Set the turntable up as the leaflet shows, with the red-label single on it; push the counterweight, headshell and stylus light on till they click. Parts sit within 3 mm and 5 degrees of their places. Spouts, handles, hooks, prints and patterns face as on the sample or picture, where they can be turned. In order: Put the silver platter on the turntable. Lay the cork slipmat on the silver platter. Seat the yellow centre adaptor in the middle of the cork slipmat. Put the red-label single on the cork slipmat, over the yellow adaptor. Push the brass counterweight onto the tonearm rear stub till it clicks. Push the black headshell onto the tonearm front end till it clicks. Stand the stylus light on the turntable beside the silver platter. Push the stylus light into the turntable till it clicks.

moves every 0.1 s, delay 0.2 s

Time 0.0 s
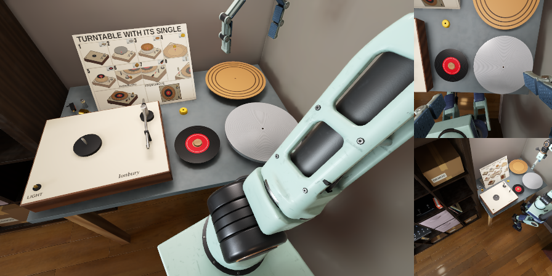C553 R527565378499600500588501548138e550507293 E471553

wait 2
B500503498
B499506496
B498508494
B498511492
B498514490
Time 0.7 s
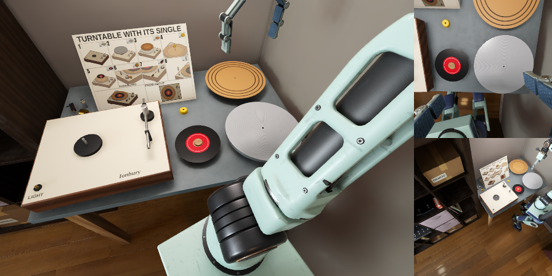C553 R527565378499600500588501548138e550507293 E471553

B498516489
B497518487
B497521485
B496523483
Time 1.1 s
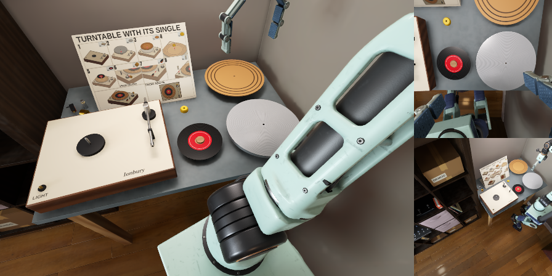C553 R527565378499600500588501548138e550507293 E471553

B496525482
B496527481
B496529480
B495531477
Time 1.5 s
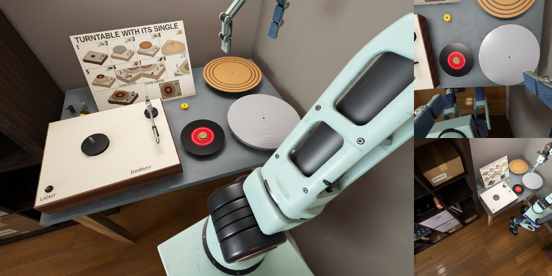C553 R527565378499600500588501548138e550507293 E471553

B495532477
B495534476
B495536474
B495537474
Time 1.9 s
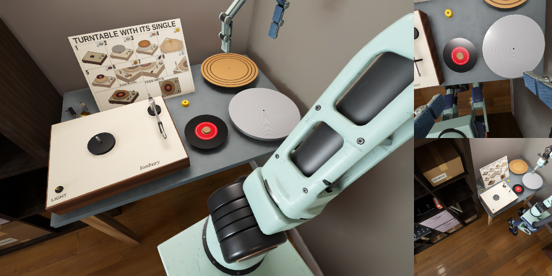C553 R527565378499600500588501548138e550507293 E471553

B495538473
B495538472
B494538472
B494540472
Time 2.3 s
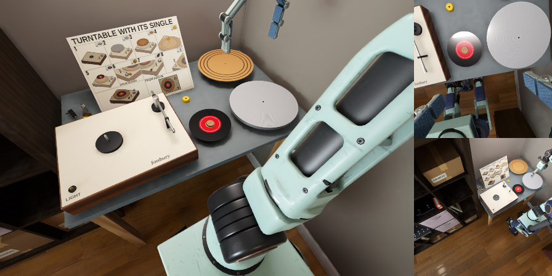C553 R527565378499600500588501548138e550507293 E471553

B494541472
B495540472
B494540471
B494540471
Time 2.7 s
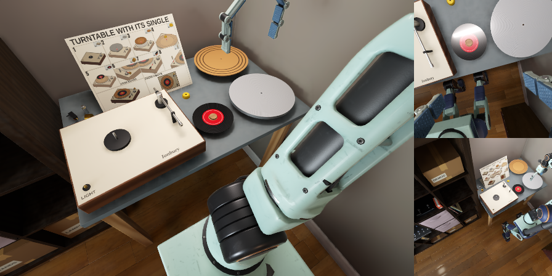C553 R527565378499600500588501548138e550507293 E471553

B494539472
B495538473
B495538473
B495537473
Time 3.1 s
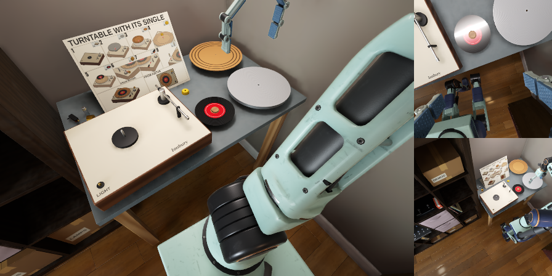C553 R527565378499600500588501548138e550507293 E471553

B495535474
B495534475
B495533477
B495531478
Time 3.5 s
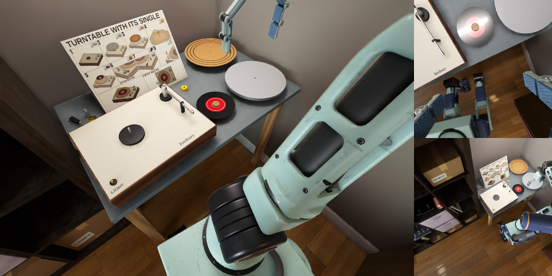C553 R527565378499600500588501548138e550507293 E471553

B496529479
B496528480
B496526482
B496523484
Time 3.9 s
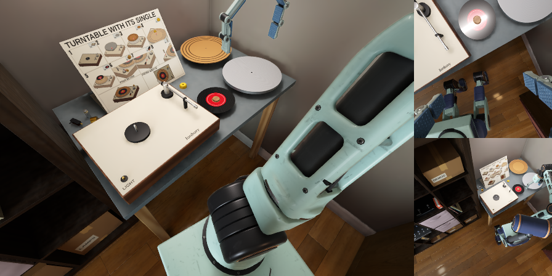C553 R527565378499600500588501548138e550507293 E471553

B497521485
B497519486
B497516488
B498513491
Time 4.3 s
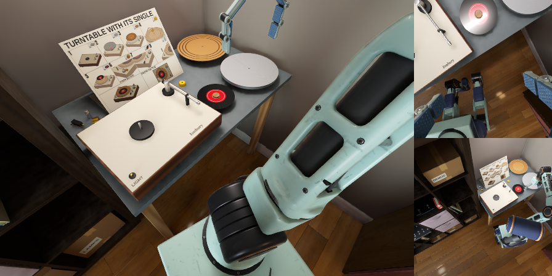C553 R527565378499600500588501548138e550507293 E471553

B499511492
B499508494
B499506496
hold
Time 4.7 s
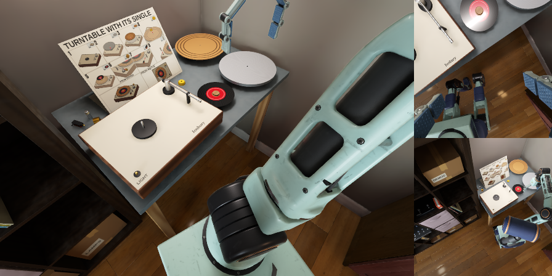C553 R527565378499600500588500548138e550507293 E471553

hold
hold
hold
hold
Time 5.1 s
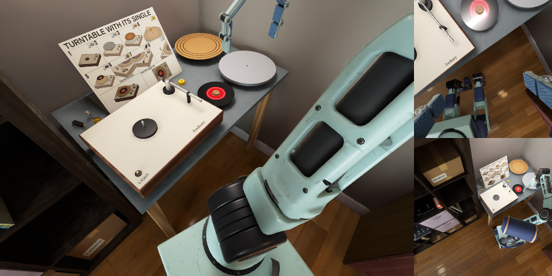C553 R527565378499600500588501548138e550507293 E471553

hold
Re489494496
Re477489493
Re473489493
Re473491494
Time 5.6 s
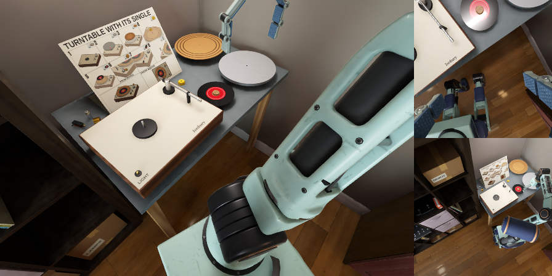C553 R527565378499600500588501548138e545504292 E471553

Re474492495
R500499500500500500460e476493496
R501499501502500500460e481494494
R502500503504500499460
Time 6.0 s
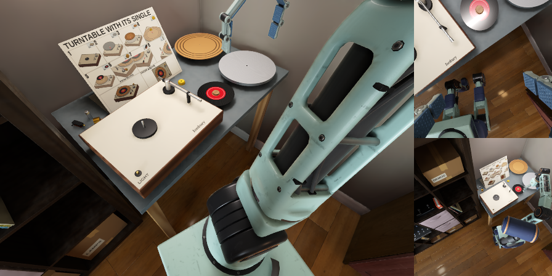C553 R527565378499600500588501548138e534501290 E471553

R504504506508499498460
R506507510513498496460
R506510514516497495460
R507513518516497493471
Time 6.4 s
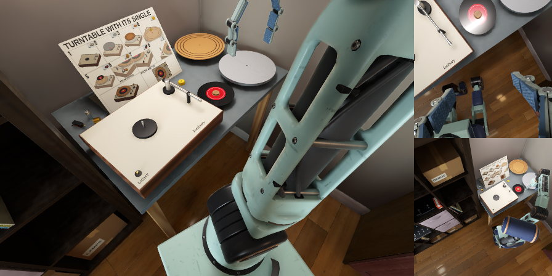C553 R528566380501600509587495549092e522498284 E471553

R510514522517497492500
R511513524518496491500
R510512525517495490500
R510514528516494488500
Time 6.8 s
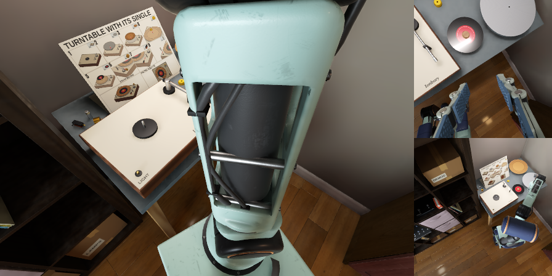C553 R532572388510594533583473549056e498499280 E471553

R511516529516493487500
R510517528515493486500
R510519528514491485500
R509520529513490484500
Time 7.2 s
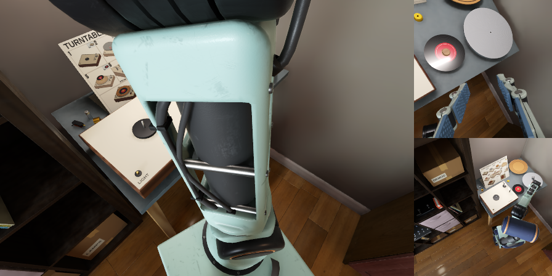C553 R537578400522580556571448547056e495499281 E471553

R510520527512489483500
R510522524511488481500
R511524521509487480500
R511526519507485480500
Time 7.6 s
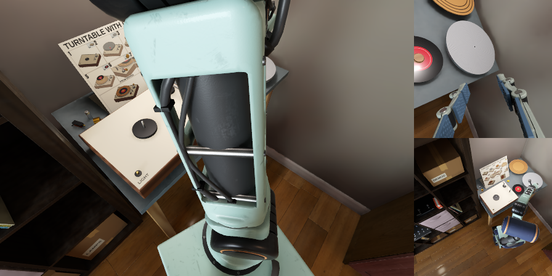C553 R543587411531561573548424544056e494501291 E471553

R512528516505483480500
R513533513503480479500
R512538510500477480500e499529558
R511541506498476484500
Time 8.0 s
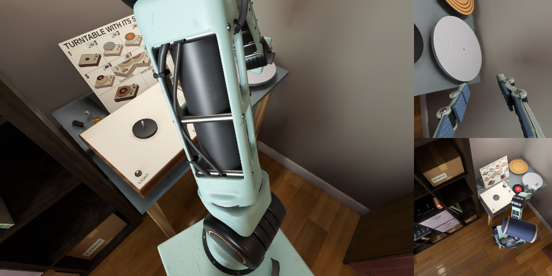C553 R549598419530544585512410542056e491508311 E471553

R510542505498477490500
R510544508499478496500
R510544514501480502500
R510543520505484508500
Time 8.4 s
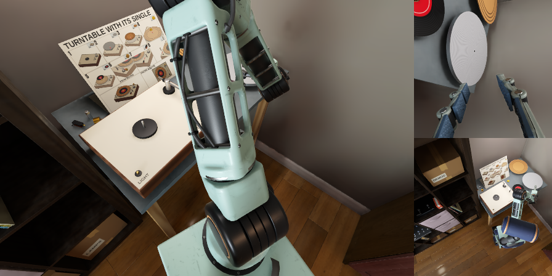C553 R555616422509541591478412541056e499524337 E471553

R510541523509488512500
R508535523512493513500
R506528520513498513500
R503522516512501511500
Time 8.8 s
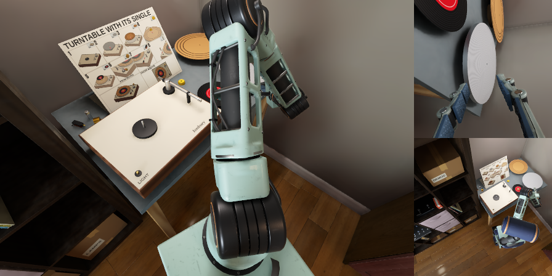C553 R560635430484531594481406528056e519548355 E471553

R501515513511502508500
R500510509508503505500
R500507506505502503500
R499503503503501502500
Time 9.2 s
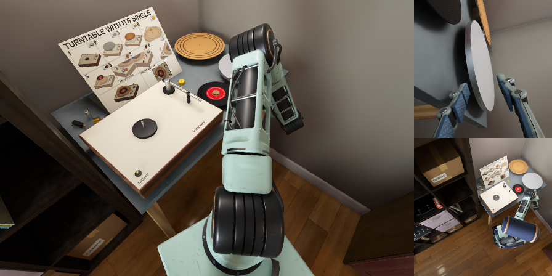C553 R561644436482512598496401511056e528563360 E471553

R500501502501501501500
hold
hold
hold
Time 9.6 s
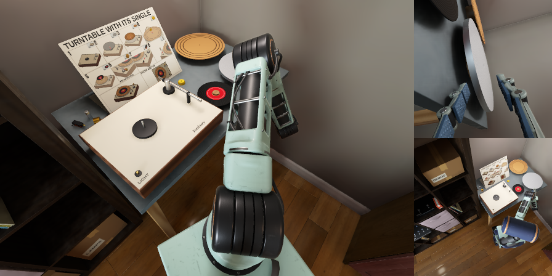C553 R561645437484507598498400507056e529565360 E471553

R498500506500500501500
R496501512501500502500
R495502518
R495501523
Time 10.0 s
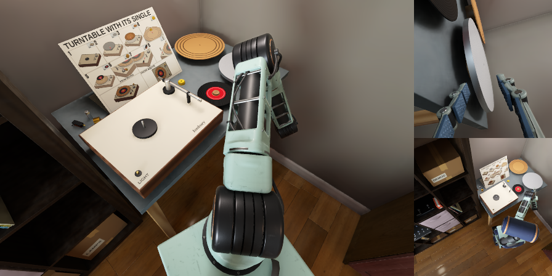C553 R561645439483507598499400507056e528566360 E471553

R495501525
R495501525
R495501525
R495501524
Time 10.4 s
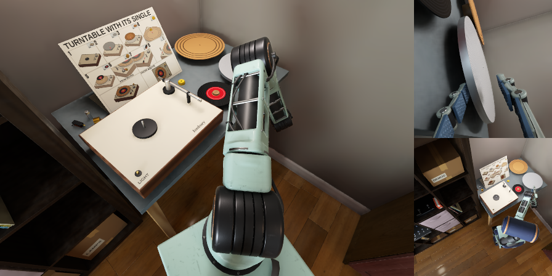C553 R559645449483506598500400506056e527568361 E471553

R496501521
R498500516
R499500510
R499501505
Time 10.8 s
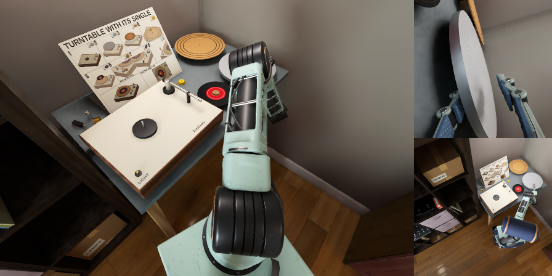C553 R557646459483506598500400506056e527571362 E471553

hold
R500500501
R500499500500500500460
R500500500500500500460
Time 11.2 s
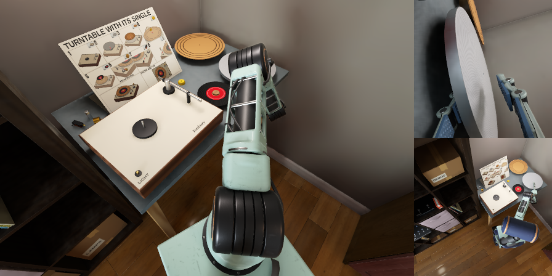C553 R557646461484506598500400506056e526571362 E471553

R500500500500500500460
R500500500500500500460
R500499500500500500461
hold
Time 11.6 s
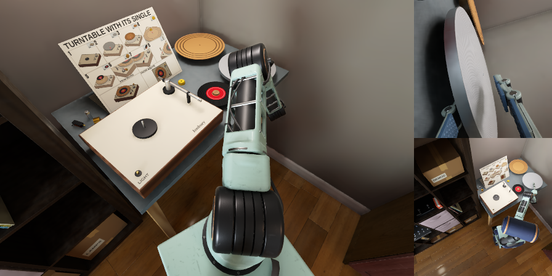C553 R557647461484507598500400507034e526572362 E471553

hold
hold
hold
hold
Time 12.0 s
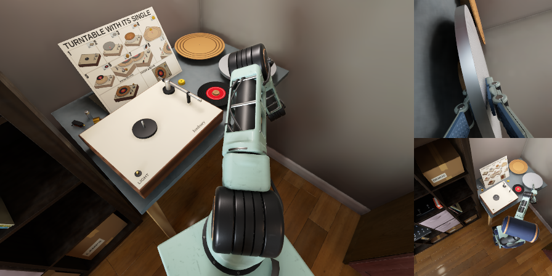C553 R557647461484507598500400507014e526571362 E471553

R500491500503500500500
R500484499506499501500
R500474499508497502500
R498464498511495502500
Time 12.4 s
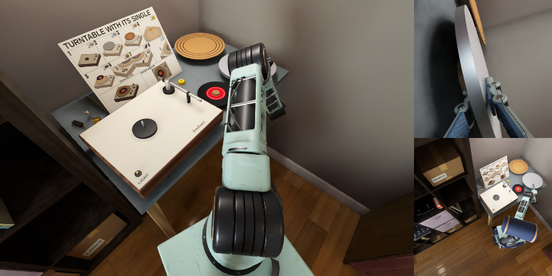C553 R557646461483507598500400507014e526570361 E471553

R493458496512490502500
R488463490509484502500
R484468484506481502500
R482470480506482502500
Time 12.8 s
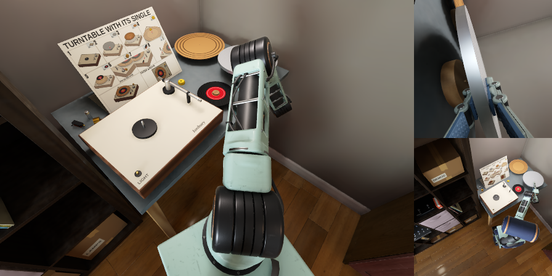C553 R555634459471501596501400502014e529566360 E471553

R478476478506483502500
R477479477506483503500
R476480475505483504500
R475481473505482504500
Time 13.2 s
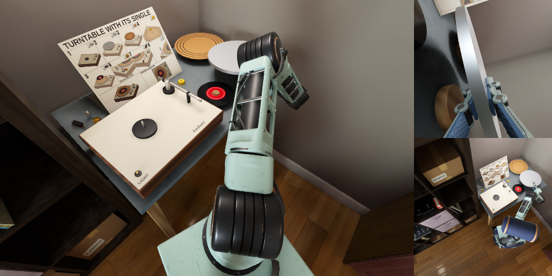C553 R547625450444502583500400502014e532563358 E471553

R473483470505482504500e513498497
R472485469505482505500e519493494
R470485467504482505500e520489492
R467485465504482505500e519488491
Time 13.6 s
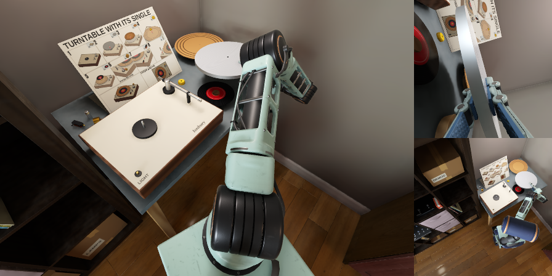C553 R536620438423502564499400502014e536560357 E471553

R464486462504483505500e517486490
R463487459503483506500e516485489
R461488457502484506500e515484488
R461489458502487506500e515485488
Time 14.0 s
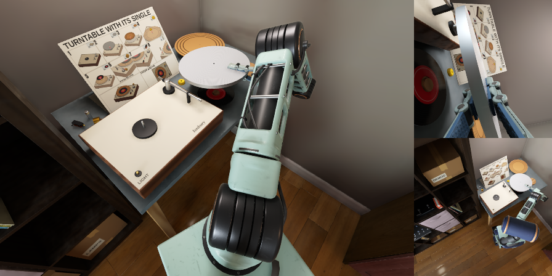C553 R522616423408502540498400501014e541552352 E471553

R460491456502489506500e515483486
R461491456502491506500e515486486
R461493456501493506500e506487489
R460494457501495507500
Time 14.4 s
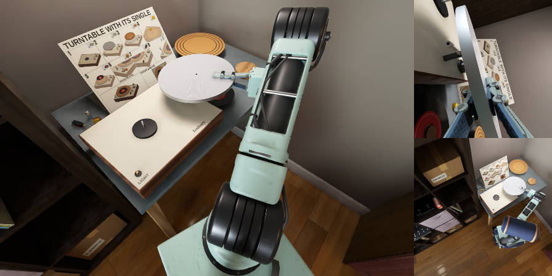C553 R506614406402502522498400500014e545541345 E471553

R459496457
R459497456501499506500
R461498457500501506500
R461500457500503506500
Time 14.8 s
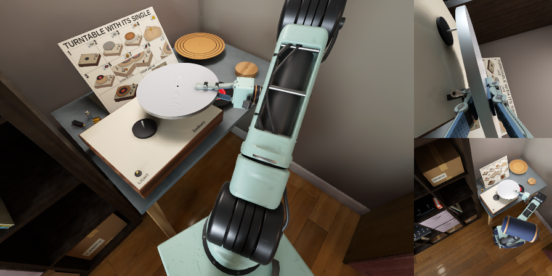C553 R490613388402502518498400500014e541532340 E471553

R462502459501503506500
R464503460501503506500
R469506465500503506500
R475507471500504506500
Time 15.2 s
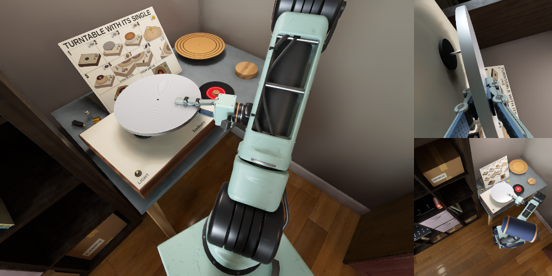C553 R473615371403502526498400500014e536528338 E471553

R482508479501502506500
R488507486501501505500
R493504492501500505500
R496500495
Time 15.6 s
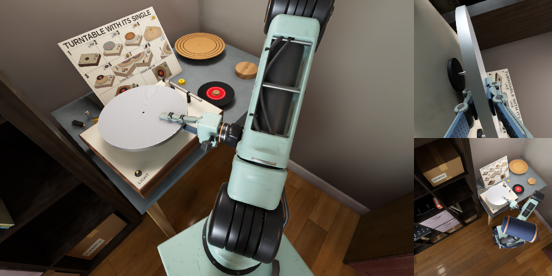C553 R464620361405501532499400500014e535533342 E471553

hold
R500497499
hold
R500495499502501507500
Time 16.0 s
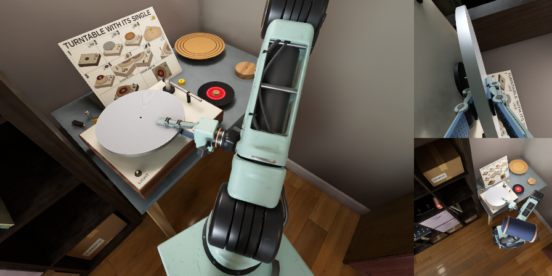C553 R463622359405502533498400501014e535534343 E471553

R500495499503501508500
R500495500503500508500
hold
hold
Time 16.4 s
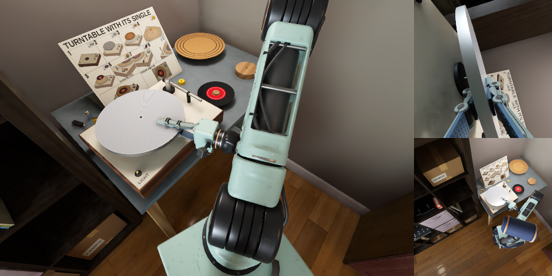C553 R463622359406499534501400500014e537537345 E471553

R500495499502500506500
hold
R500497499
R500499500
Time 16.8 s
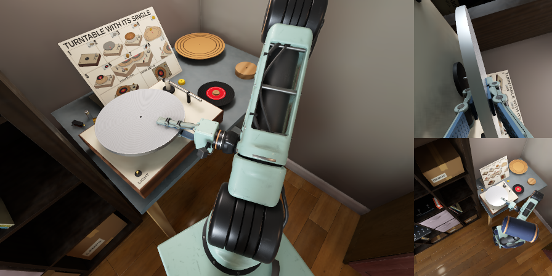C553 R463622359406498533502400499014e537537345 E471553

R499500500502500506500
R499501500503499506500
R500500500
R500501500
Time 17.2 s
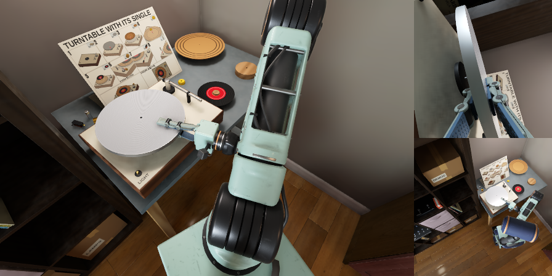C553 R463624360406497533503400499014e537540347 E471553

R500501500
R500501499
R500500499501500504500
R500499500501500503500
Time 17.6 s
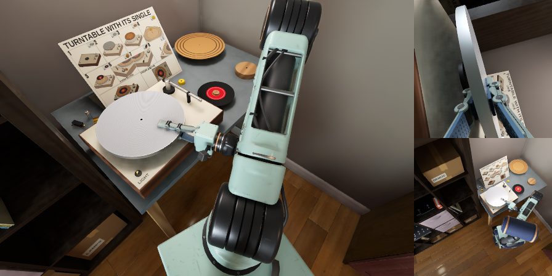C553 R463626360405497532503400498014e538543349 E471553

R500498500501500503500
R500498499501500504500
R500498500501500504500
R500498500501500503500
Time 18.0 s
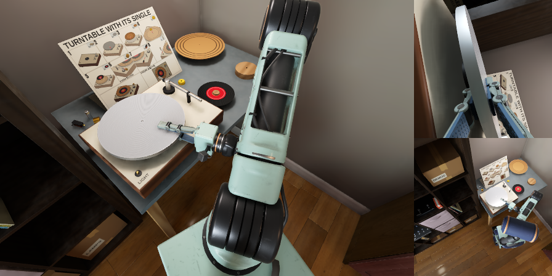C553 R463628360405499532500400499014e537542348 E471553

R500498500
R500498499502500504500
hold
hold
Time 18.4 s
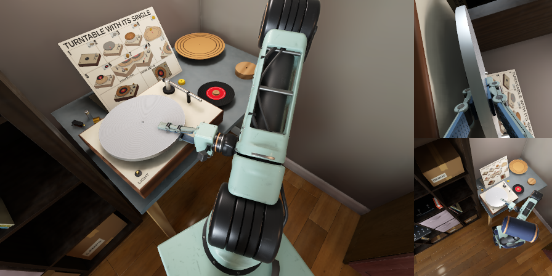C553 R463629360405502533498400500014e536541348 E471553

R500497500
hold
hold
R500498500500500501510
R500496500500500501512
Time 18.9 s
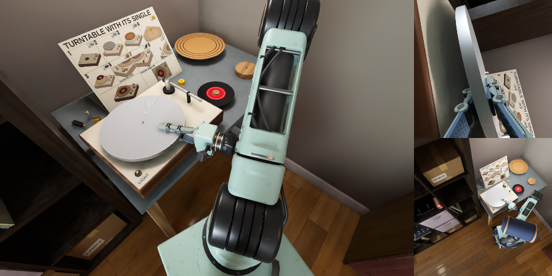C553 R463629360406503533497400501014e536540348 E471553

R501496499
R502498500501500503513
R503495499
R503494499500500501500
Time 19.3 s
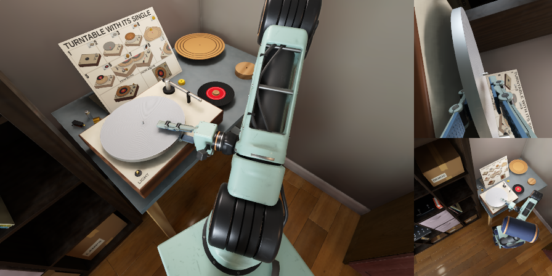C553 R463628359405504532496400501030e536539347 E471553

R507496497
R511497496500500500500
R518498494499500498500
R525499491498500496500
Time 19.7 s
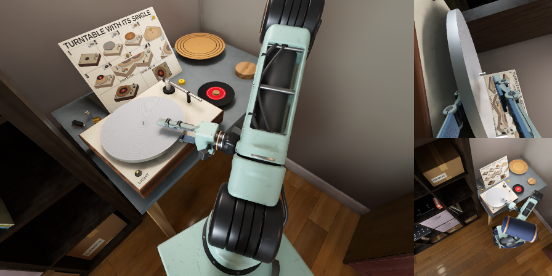C553 R464627359406504533496400501042e537537345 E471553

R526500491498500494500
R523501492497500492500
R522501493497500492500
R525501492498500493500
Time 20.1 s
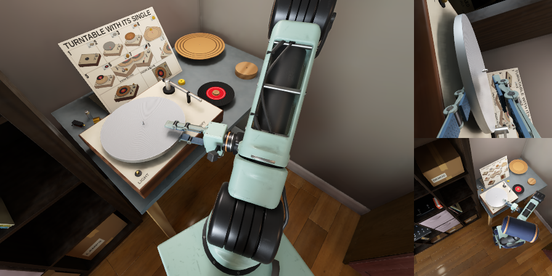C553 R473627356406511532489401503040e538531340 E471553

R526499491498500495500
R525497492498500496500
R521494493
R515494495
